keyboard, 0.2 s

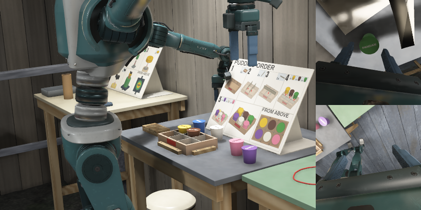R 201 192 1303, 0 100 0, 21 0 -98, 110. L 254 497 2106, 0 100 0, -96 0 26, 68. Base. Camera 1367, -1 22 97, 100 6 0

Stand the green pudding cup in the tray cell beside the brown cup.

L> a1 f14 s3
